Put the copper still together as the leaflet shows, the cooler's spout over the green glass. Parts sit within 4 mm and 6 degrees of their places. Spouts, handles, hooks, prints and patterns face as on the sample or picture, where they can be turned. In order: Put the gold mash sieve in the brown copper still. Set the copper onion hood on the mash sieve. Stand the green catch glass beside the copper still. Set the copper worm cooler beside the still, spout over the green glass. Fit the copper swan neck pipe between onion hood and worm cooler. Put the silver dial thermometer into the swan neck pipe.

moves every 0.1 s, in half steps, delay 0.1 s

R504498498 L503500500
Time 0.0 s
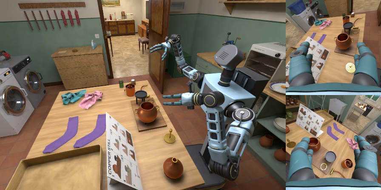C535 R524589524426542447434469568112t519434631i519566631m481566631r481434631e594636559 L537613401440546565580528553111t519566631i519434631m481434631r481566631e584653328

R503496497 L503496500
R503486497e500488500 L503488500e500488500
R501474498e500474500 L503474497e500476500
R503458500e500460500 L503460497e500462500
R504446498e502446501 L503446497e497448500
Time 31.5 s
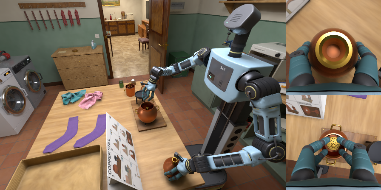C535 R499654462463592484462501592014t519485631i519515631m481522631r481477631e567625526 L538706354454582535560500580107t519561632i519438632m481435631r481564631e637642342

L497456500498498499500
L493424502500496500500
L482398503500490500500e499490486
L467378506500482500500e483496492
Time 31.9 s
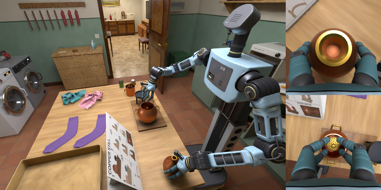C535 R499654462463592484462501592014t519485631i519515631m481522631r481477631e567625526 L537697354454582534559500581107t519561632i519438632m481435631r481564631e638640339

R503498503 L450368508500476500500e465502495
L438362509500472500500e447504496
L434360508500470500500e433504497
L434360508499468502500e420502497
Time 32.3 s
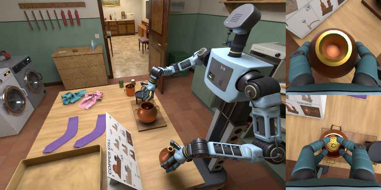C535 R499654462463592484462501592014t519485631i519515631m481522631r481477631e567625526 L528676355450582527547499588107t519561632i519438632m481435631r481564631e631641339

L437366508500470503500e414500498
L443378510500472503500e413496499
L452398508500478503500e422494501
L465422505500482500500
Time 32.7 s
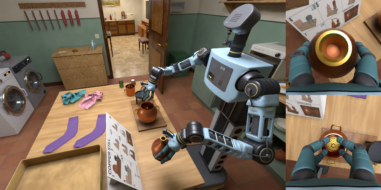C535 R499654462463592484462500592014t519485631i519515631m481522631r481477631e567625526 L518657356446582518532500595107t519561632i519438632m481435631r481563631e618640339

L478448505
L490470502500494500500
hold
hold
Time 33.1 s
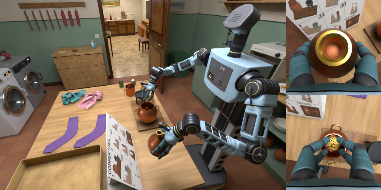C535 R499654462463592484462501592014t519485631i519515631m481522631r481477631e567625526 L515651357445582516527500596107t519561632i519438632m481435631r481563631e613640339

hold
hold
B500498500
B499494502
B499487504
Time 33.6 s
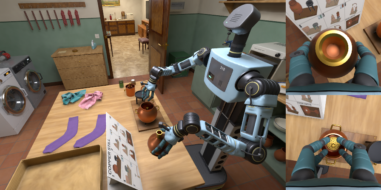C535 R499654462463592484462500592014t519485631i519515631m481522631r481477631e567625527 L515651357445582516527500596107t519561632i519438632m481435631r481563631e613640339

B498480507
L502494507499500502500 B497473509
B496467511
B496461513
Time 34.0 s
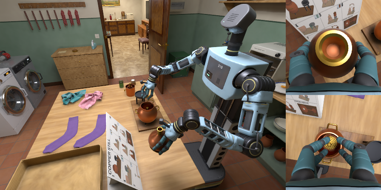C535 R498654470464592483459500591014t519485631i519515631m481522631r481477631e565625536 L516651365445582514525500597107t519561632i519438632m481435631r481563631e615640350

B496455515
B496450516
B495445517
B494441519
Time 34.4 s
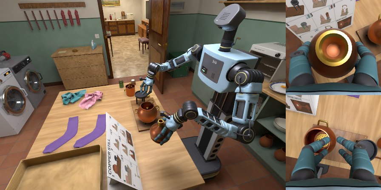C535 R496654484465592482455500589014t519485631i519515631m481522631r481477631e559625554 L519651380444582512520500598107t519561632i519438632m481435631r481563631e618640370

B494437521
B494434522
B494431522
B494429523
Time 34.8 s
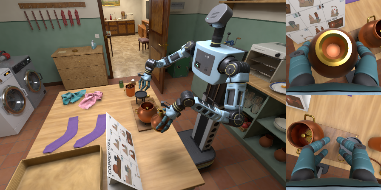C535 R492654503466592480449500586014t519485631i519515631m481522631r481477631e550625576 L521651401443582508514500599107t519561632i519438632m481435631r481563631e621640397

B494428523
B494428524
B494428523
Lt499476504i501540504m501538505r501461505 B494429523
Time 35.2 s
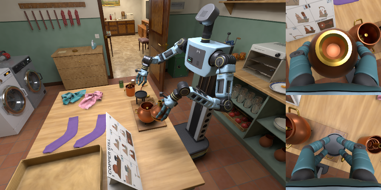C535 R485654524467592477444501583014t519485631i519515631m481522631r481477631e539625601 L522651424443582504507500600107t519561632i519438632m481435631r481563631e622640427

Li501540504m501538505r501461505 B493430523
Li501540504m501538505r501461505 B494432522
Li501539504m501538505r501461505 B494435521
Li501539503m501538505r501461504 B495439520
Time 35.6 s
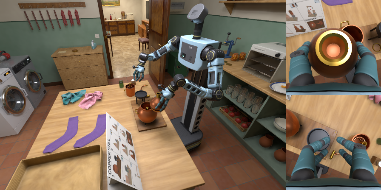C535 R479654541469592475439501579014t519485631i519515631m481522631r481477631e529625618 L521651443443582501501500600107t519561632i519438632m481435631r481564632e622640448

Li501539503m501538505r501461504 B495443519
Li501540503m501538505r501461504 B495448517
Li501539503m501538505r501461504 B495453515
Li501539503m501538505r501461504 B496458513
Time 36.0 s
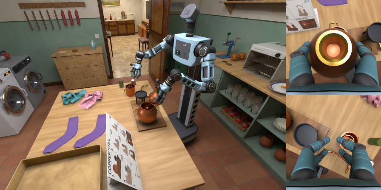C535 R472654557470592473434501575014t519485631i519515631m481522631r481477631e516625640 L520651463443582497495500600106t519561632i519438632m481435631r481563631e619640477

Li502539503m501538505r502461504 B497464512
Li502539503m502538505r502461504 B497471510
Li502539503m502538505r502461504 B497477508
Li502539503m502538505r502461504 B498484505
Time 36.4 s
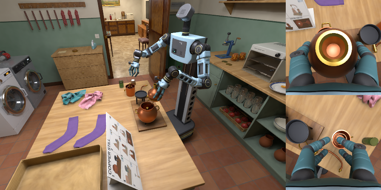C535 R468654565471592472432501574014t519485631i519515631m481522631r481477631e510625648 L518651472443582496492500600106t519561632i519438632m481435631r481563632e618640487

Li502539503m502538505r502461504 B499491503
Li502539503m502538505r502461504
Li502539503m502538505r502461504
Li502539503m502538505r502461504
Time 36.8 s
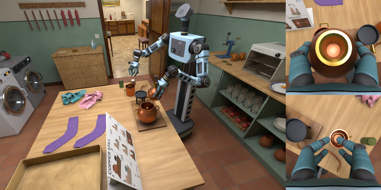C535 R467654567471592472432501573014t519485631i519515631m481522631r481477631e508625651 L518651474443582495492500600106t519561632i519438632m481435631r481563632e617640492

Li502539503m502538505r502461504
Li502539503m502538505r502461504
Li502539503m502538505r502461504
Li502539503m502538505r502461504
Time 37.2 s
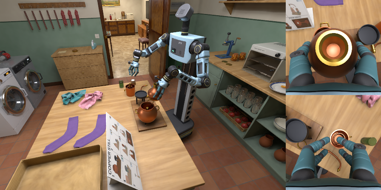C535 R467654567471592472432501573014t519485631i519515631m481522631r481477631e508625651 L518651474443582495492500600106t519561632i519438632m481435631r481563632e617640492

Li502539503m502538505r502461504
Li502539503m502538505r502461504
Li502539503m502538505r502461504
Lt498476503i502539503m502538505r502461504
Li502539503m502538505r502461504
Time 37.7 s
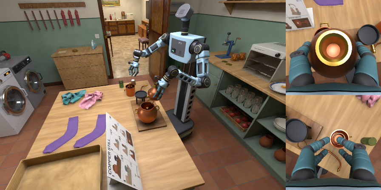C535 R467654567471592472432501573014t519485631i519515631m481522631r481477631e508625651 L518651474443582495492500600106t518560632i519438632m481435631r481563632e617640492

Li502539504m502538505r502461504
Lt499476504i502539503m502538505r502461504
L495500496i502539503m502538505r502461504
L486504491500498500500i502539503m502538505r502461504
L468514479500496503500i502539503m502538505r502461504
L454522468i502539504m502538505r502461504
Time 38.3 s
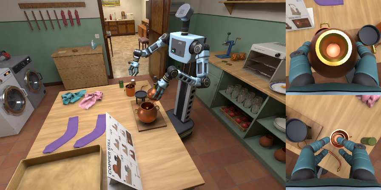C535 R467654567471592472432501573014t519485631i519515631m481522631r481477631e508625651 L517652473443582495491500600106t518561632i519438632m481435631r481563631e616639491

L441528458500494503500i502539504m502538505r502461504
L436532456499494504500i502539504m502538505r502461504e443494500
L445528460499494504500i502539503m502538505r502461504e448496504
L459520472i502539503m502538505r502461504
